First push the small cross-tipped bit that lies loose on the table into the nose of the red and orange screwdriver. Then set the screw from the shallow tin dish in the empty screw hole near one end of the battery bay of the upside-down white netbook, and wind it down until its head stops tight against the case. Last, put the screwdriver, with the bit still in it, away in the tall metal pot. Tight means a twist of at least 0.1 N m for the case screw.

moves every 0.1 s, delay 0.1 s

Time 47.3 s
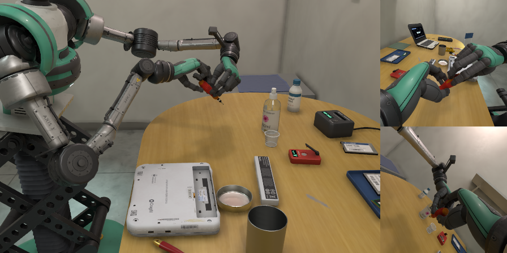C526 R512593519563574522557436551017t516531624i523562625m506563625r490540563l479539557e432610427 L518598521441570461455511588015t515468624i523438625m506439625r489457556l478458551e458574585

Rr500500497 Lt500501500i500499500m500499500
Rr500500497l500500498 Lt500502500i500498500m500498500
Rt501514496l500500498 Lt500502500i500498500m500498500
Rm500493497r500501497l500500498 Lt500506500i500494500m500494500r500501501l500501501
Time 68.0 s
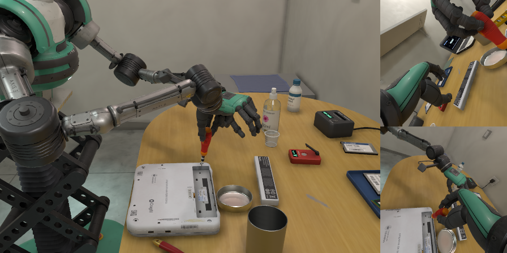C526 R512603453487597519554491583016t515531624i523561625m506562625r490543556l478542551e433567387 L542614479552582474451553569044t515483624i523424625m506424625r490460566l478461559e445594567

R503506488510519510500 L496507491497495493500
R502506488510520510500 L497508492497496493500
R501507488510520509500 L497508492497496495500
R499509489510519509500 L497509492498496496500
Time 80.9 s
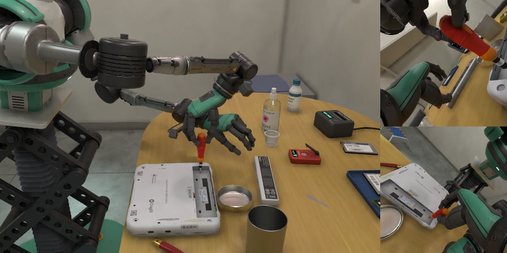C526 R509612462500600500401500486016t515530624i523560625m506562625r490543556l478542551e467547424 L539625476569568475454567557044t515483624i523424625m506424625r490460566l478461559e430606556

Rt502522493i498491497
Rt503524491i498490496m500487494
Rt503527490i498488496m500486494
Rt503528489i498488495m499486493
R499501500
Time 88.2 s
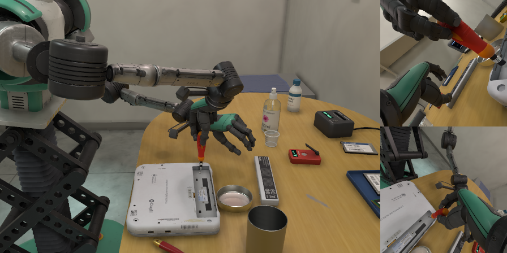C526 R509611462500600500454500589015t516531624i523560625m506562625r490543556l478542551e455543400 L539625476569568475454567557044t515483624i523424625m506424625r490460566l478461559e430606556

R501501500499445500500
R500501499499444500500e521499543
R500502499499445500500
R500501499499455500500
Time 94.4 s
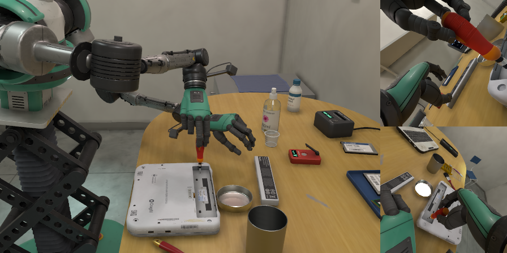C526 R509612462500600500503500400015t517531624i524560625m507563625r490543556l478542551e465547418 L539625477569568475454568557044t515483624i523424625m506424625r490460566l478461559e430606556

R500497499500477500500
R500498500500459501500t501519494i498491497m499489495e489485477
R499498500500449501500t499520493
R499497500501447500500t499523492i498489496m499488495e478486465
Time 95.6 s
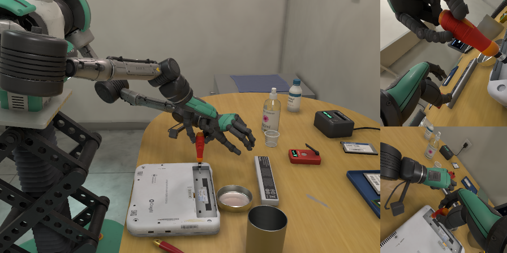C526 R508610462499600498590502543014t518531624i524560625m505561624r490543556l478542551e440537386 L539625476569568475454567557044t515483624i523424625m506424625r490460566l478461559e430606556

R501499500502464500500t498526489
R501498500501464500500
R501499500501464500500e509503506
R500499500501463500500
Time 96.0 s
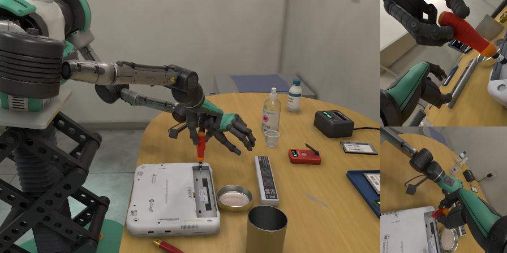C526 R509610462500600499561501579014t518531624i524559625m505562624r490543556l478542551e439538385 L539625476569568475454567557044t515483624i523424625m506424625r490460566l478461559e430607556

R500499500501459500500
R500499501501453501500e523510519
R501499501501448501500
R501499501501446500500t498526490e533507534
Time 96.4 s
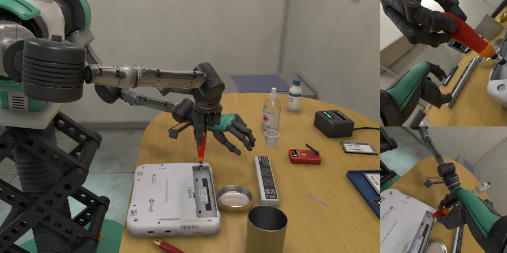C526 R509610462500600499496501600014t517531624i524559625m505562624r490543556l478542551e446541391 L539625476569568475454567557044t515483624i523424625m506424625r490460566l478461559e430606556

R500501500501446500500
R501500500501446500500e531504542
R500501499500446500500
R500501499499446500500e524499544
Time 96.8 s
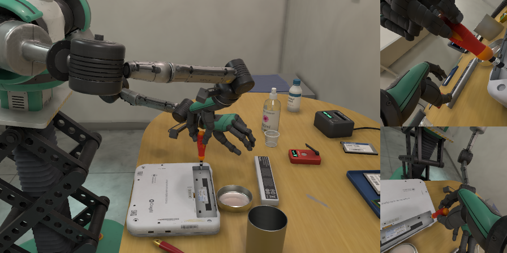C526 R509611462500600501426499567014t516531624i524559625m505562625r490543556l478542551e459544406 L539625476569568475454567557044t515483624i523424625m506424625r490460566l478461559e430606556

R500501499499446500500
R501500500499446500500
R501501499499459500500e509496524
R500500499498481500500
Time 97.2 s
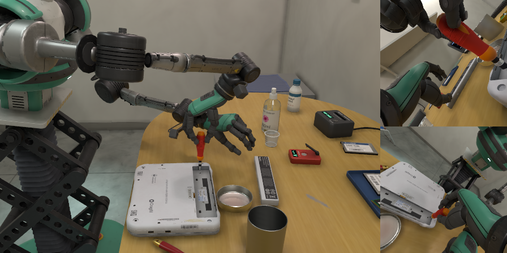C526 R509611462499600501400499504014t515531624i524559625m505562625r490543556l478542551e467544422 L539625476569568475454568557044t515483624i523424625m506424625r490460566l478461559e430606556

R500499499498495499500
Rt498518494i498493498m501488496
hold
R500500499
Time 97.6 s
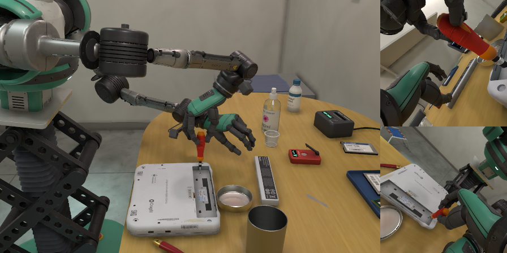C526 R509611462500600500401500487015t515531624i524559625m506563625r490543556l478542551e468543425 L539625476569568475454567557044t515483624i523424625m506424625r490460566l478461559e430606556

R501500499
R501500499
hold
Rt502519494i498494498m499487494
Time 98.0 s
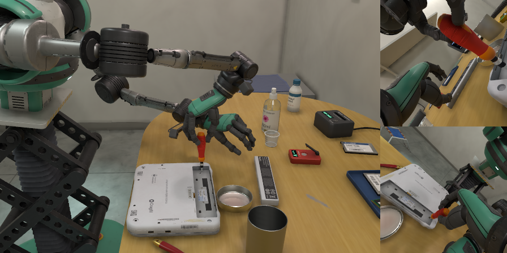C526 R509611462500600499401500487015t513531624i524558625m507563626r490543556l478542551e468543425 L539625476569568475454567557044t515483624i523424625m506424625r490460566l478461559e430606556

hold
hold
R498499500
R497499501
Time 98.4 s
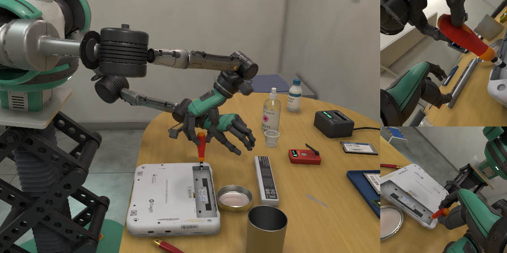C526 R509611462500600499401500487015t513531624i523559625m506563625r490543556l478542551e468543425 L539625476569568475454567557044t515483624i523424625m506424625r490460566l478461559e430606556

R497499502
R498500501t503519494
hold
hold
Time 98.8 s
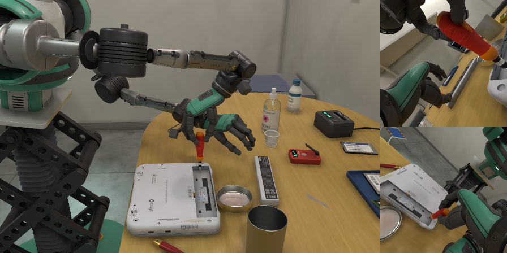C526 R508611462500600499401500487015t514531624i523559625m506563625r490543556l478542551e468543424 L539625476569568475454567557044t515483624i523424625m506424625r490460566l478461559e430606556

hold
hold
R500501499
R500502499
R500502500
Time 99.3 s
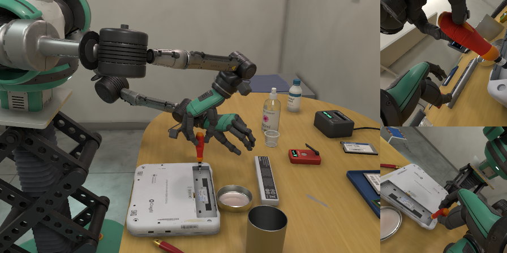C526 R508612462500600499401500487015t514531624i523559625m506563625r490543556l478542551e468543424 L539625476569568475454568557044t515483624i523424625m506424625r490460566l478461559e430606556

R499502500500513500500
R499502500500534500500
R500502500500548500500t503521493i499493497m500487494
R500502500500552500500t504523492i499491497m500485493
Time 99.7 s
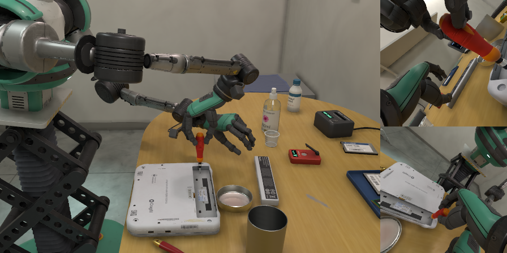C526 R508612462500600499400500509015t513531624i523559625m506563625r490543556l478542551e466545421 L539625477569568475454568557044t515483624i523424625m506424625r490460566l478461559e430606556

R499502500500553499500t506527489i498490496m500483492
R499502500500554499500
R499502500500554500500
R499503499500553500500m498484493
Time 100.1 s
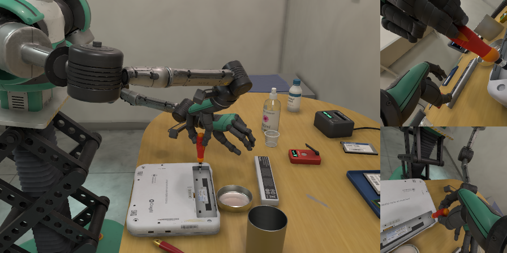C526 R508612462500600499443501582014t513531624i523558625m508563625r490543556l478542551e458547405 L539625476569568475454568557044t515483624i523424625m506424625r490460566l478461559e430606556

R499503499500553500500
R499502500500554500500
R499503500499554499500t507528490
R499503499499553499500
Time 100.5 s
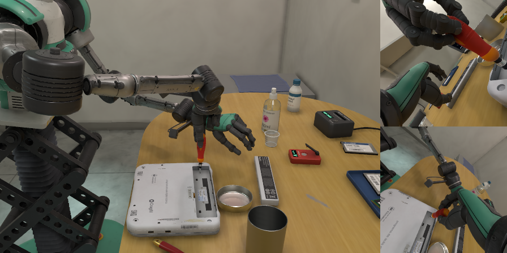C526 R508612462499600499516501599014t513531624i523558624m507563625r490543556l478542551e445546390 L539625476569568475454568557044t515483624i523424625m506424625r490460566l478461559e430606556

R499503499499551498500
R499503499498549497500
R499503500499552499500t507529489i498492497
R499502501501557500500
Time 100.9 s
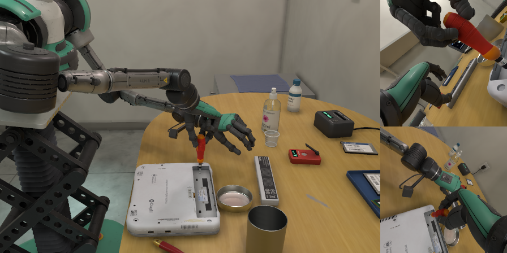C526 R508612462501600497578501563014t513530624i523558624m507562625r490543556l478542551e437543384 L539625476569568475454568557044t515483624i523424625m506424625r490460566l478461559e430606556

R500502500501557500500
R501502500500555499500
R500502500499554499500
R500503500499554499500
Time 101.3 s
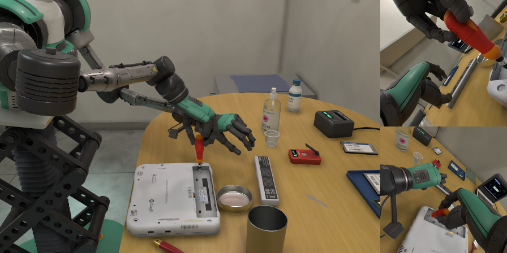C526 R508612462499600500600501497015t514531624i523558625m507563625r490543556l478542551e443546389 L539625476569568475454568557044t515483624i523424625m506424625r490460566l478461559e430606556

R500503500499553500500
R500502500498553500500t508528489m499483492
R500502500498553500500
R500502500499553500500
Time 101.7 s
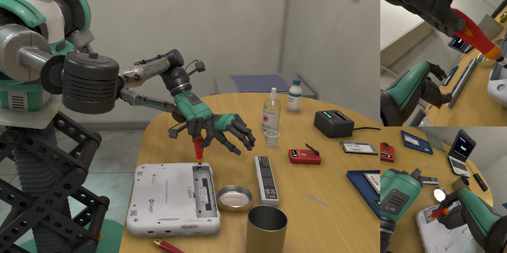C526 R508612462500600501562500421015t515531624i523559625m507563625r490543556l478542551e456551403 L539625476569568475454568557044t515483624i523424625m506424625r490460566l478461559e430606556

R499502500499553501500
R499502500498543501500
R499502500498523500500
hold
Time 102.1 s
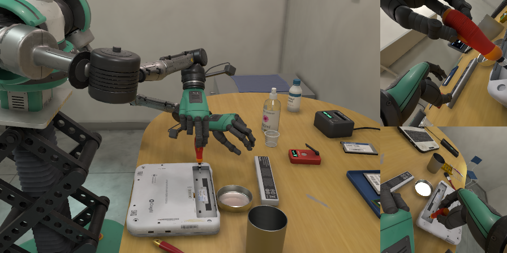C526 R508612462500600500500500400015t516531624i523559625m507563625r490543556l478542551e464552417 L539625477569568475454568557044t515483624i523424625m506424625r490460566l478461559e430606556

Rt504527489i498489496
R500502499500501501500
R500502500
hold
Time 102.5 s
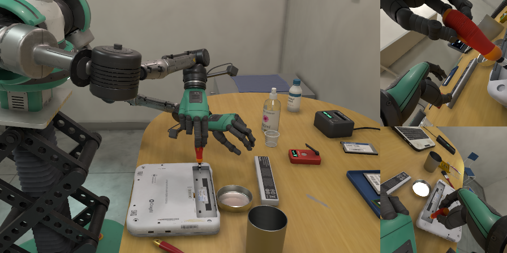C526 R508612462500600500497500400014t517531624i523560625m507563625r490543556l478542551e465551418 L539625476569568475454568557044t515483624i523424625m506424625r490460566l478461559e430606556

R500502501500496500500e501494500
R501502502500489500500e501487499
R502502502500487501500e501485500
R501501501500492501500
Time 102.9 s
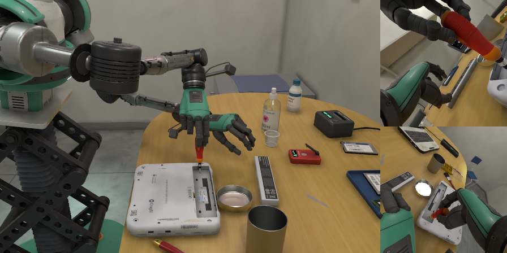C526 R508612463500600500504500400014t517531624i523560625m507563625r490543556l478542551e465548418 L539625476569568475454568557044t515483624i523424625m506424625r490460566l478461559e430606556

R500500501e501493501
R500498500
R500497500500490500500
R500497499500470500500t501524491i498490497m498485493
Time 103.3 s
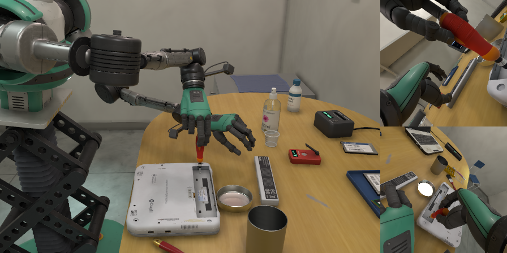C526 R509612463499600500513500401014t519531624i523560625m507562625r490543556l478542551e465544418 L539625476569568475453567557044t515483624i523424625m506424625r490460566l478461559e430606556

R499498499500453500500t499519494i499493498m498489495e485486471
R498498500500447500500t499521492i498491497m499488494
R498498500501447500500t499524491i498489496m500486493
R499498500501447501500t499527489i498488495m500485492e470493461
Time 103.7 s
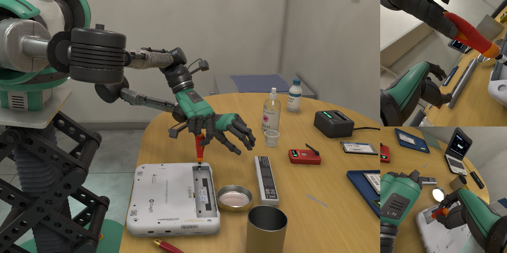C526 R509611463500600499572500430014t519531624i523560625m506561625r490543556l478542551e460540407 L539625476569568475454568557044t515483624i523424625m506424625r490460566l478461559e430606556

R500498500501447501500m499485493
R499499500501447500500t498526490e465496465
R499499500501448500500i498489496
R500499500501452500500
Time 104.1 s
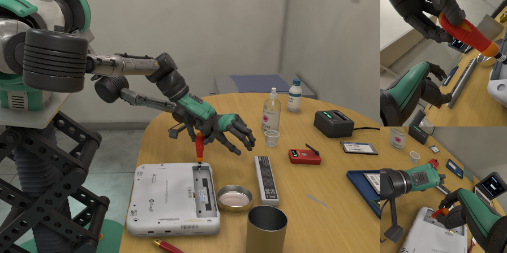C526 R508611463499600499600501501014t518531624i524559625m505561625r490543556l478542551e446538392 L539625476569568475454567557044t515483624i523424625m506424625r490460566l478461559e430606556

R500499500502455501500e481496486
R500500500502459501500
R501499500502463500500t498526489
R501499499501464500500
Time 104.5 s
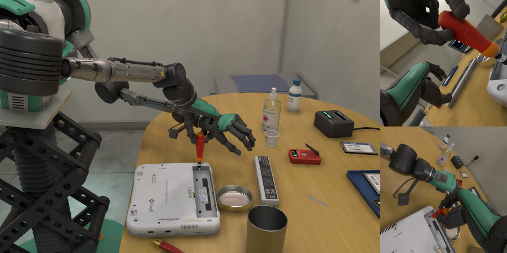C526 R508611463499600499579501561014t518531624i524559625m505561625r490543556l478542551e439537385 L539625476569568475454567557044t515483624i523424625m506424625r490460566l478461559e430606556

R501498499501464501500e506501504
R501499500501463501500
R500499501501461500500
R500499501501455500500t497526489
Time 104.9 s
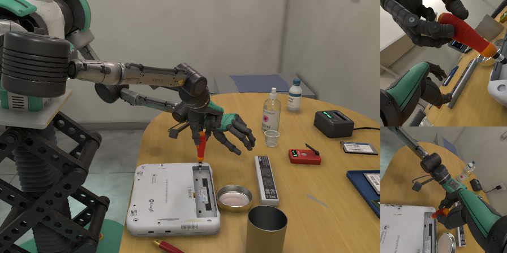C526 R509610462499600499544501590014t517532624i524559625m504562625r490543556l478542551e441538387 L539625476569568475454568557044t515483624i523424625m506424625r490460566l478461559e430606556

R500499500501449500500e527510523
R500500500501446500500
R500500500501446500500e533506536
R500500500501446501500t500526490i498491497m501483492
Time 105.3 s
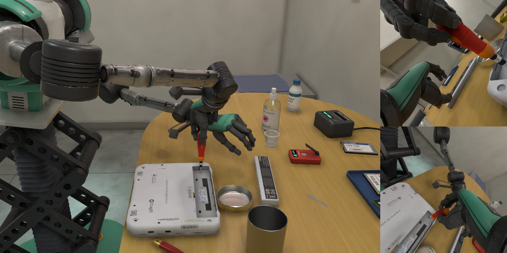C526 R508611462500600500465500594014t515532624i523559625m504563625r490543556l478542551e451543396 L539625476569568475454567557044t515483624i523424625m506424625r490460566l478461559e430606556

R501500500500446500500e529502543
R500501499500446500500
R500501499499447500500e520499541
R500501499499447500500
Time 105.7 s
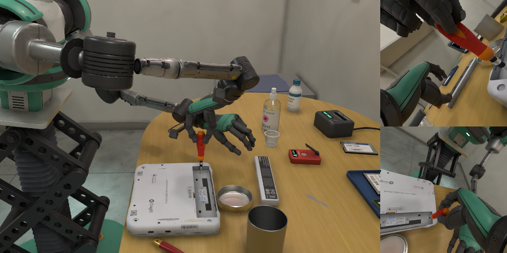C526 R508611462500600501413499550014t514531624i523559625m506563625r490543556l478542551e463544413 L539625476569568475453567557044t515483624i523424625m506424625r490460566l478461559e430606556

R501500499499451500500
R500500499498470500500e506496517
R500500499498489499500
hold
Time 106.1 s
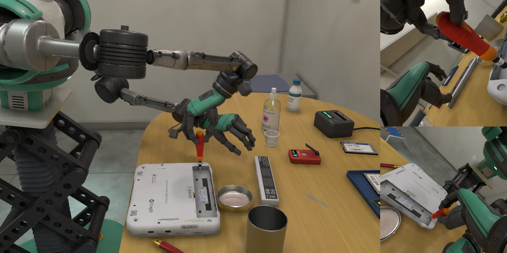C526 R508611463499600500401499487014t514531624i523559625m506563625r490543556l478542551e467544425 L539625477569568475453568557044t515483624i523424625m506424625r490460566l478461559e430606556

Rt500518494i499495499m500487494
hold
Ri499495498
hold
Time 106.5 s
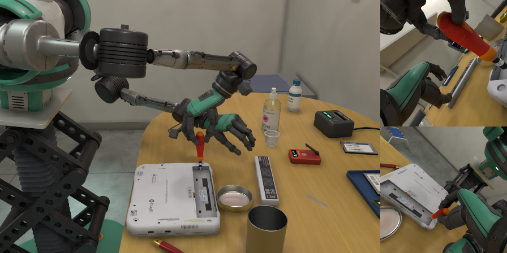C526 R508611462500600500401500486015t514531624i523559625m507563625r490543556l478542551e468543425 L539625476569568475454567557044t515483624i523424625m506424625r490460566l478461559e430606556

R500500499
R499500499
hold
hold
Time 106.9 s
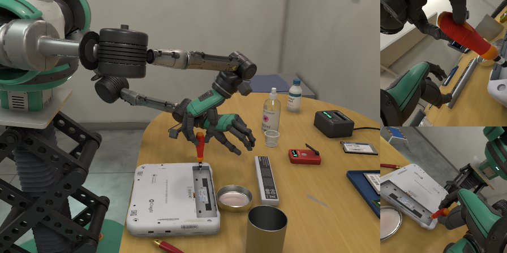C526 R508611462500600499401500487015t514531624i523559625m507563625r490543556l478542551e467543424 L539625476569568475454567557044t515483624i523424625m506424625r490460566l478461559e430606556

hold
Rt502519494
R500500501
hold
R499499501
hold
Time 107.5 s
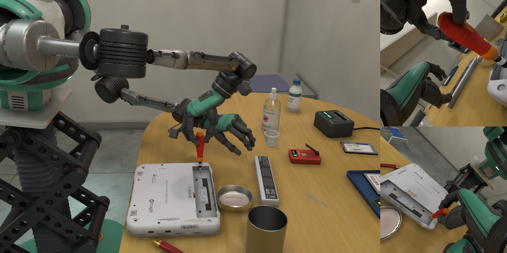C526 R508611462500600499401500487015t514531624i523559625m507563625r490543556l478542551e468543425 L539625476569568475454567557044t515483624i523424625m506424625r490460566l478461559e430606556

hold
R500500500
R500501500
R500502500
R500502500
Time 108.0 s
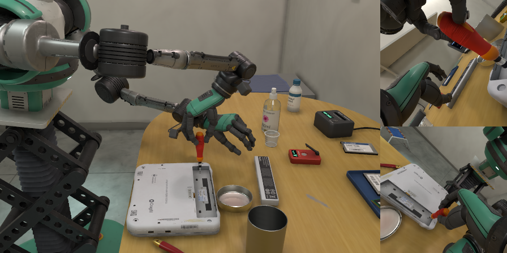C526 R508612462500600499401500487015t514531624i523559625m507563625r490543556l478542551e467543424 L539625476569568475454567557044t515483624i523424625m506424625r490460566l478461559e430606556

R500502500500503500500
R499502500500521500500
R499502500500541500500t503523492i499494498m499484492
R499502500500551500500t504526490i498492497
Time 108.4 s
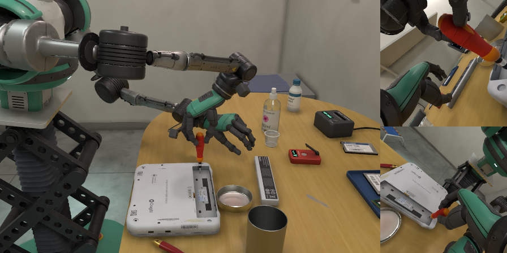C526 R508612463500600499400500499015t514531624i523558625m507563625r490543556l478542551e467544423 L539625477569568475454568557044t515483624i523424625m506424625r490460566l478461559e430606556

R499502500500553499500t504527489m498483491
R498502500500553499500
R498501500500553500500
R499502500500553500500
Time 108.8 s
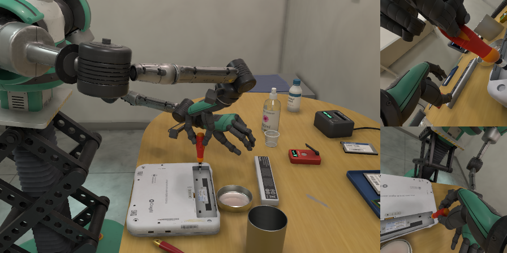C526 R508612463501600499426501567014t514531624i523558624m506563625r490543556l478542551e460547408 L539625476569568475454568557044t515483624i523424625m506424625r490460566l478461559e430606556

R499502500500554500500
R499502500500554500500
R499503500500554500500
R499503500500554499500t506527490m500482492
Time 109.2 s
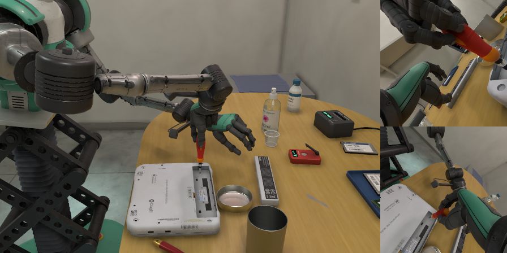C526 R508612462499600498494502600014t514531624i523558624m505563624r490543556l478542551e447547392 L539625476569568475454568557044t515483624i523424625m506424625r490460566l478461559e430606556

R499503500500553499500
R500503499499550498500
R500503499498550498500
R500502500500555500500
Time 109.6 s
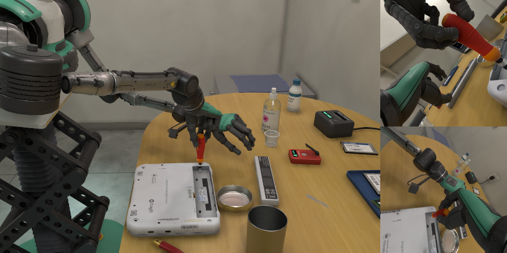C526 R508612462500600498564501577014t514531624i523558624m507563624r490543556l478542551e437543385 L539625476569568475454568557044t515483624i523424625m506424625r490460566l478461559e430606556

R501502501501557500500
R502502500500556499500
R502503500499554499500
R501502500499554499500
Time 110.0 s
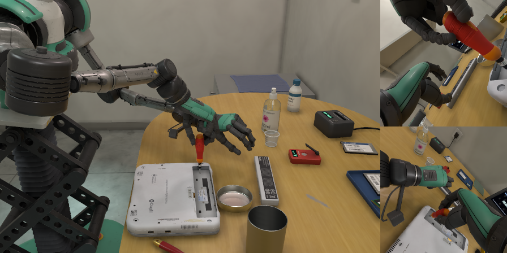C526 R508612463499600500600501509014t514531624i523558624m507562624r490543556l478542551e442545388 L539625476569568475454568557044t515483624i523424625m506424625r490460566l478461559e430606556

R501502500499554499500
R501502500499553500500
R500502501498553500500
R500502501498553500500
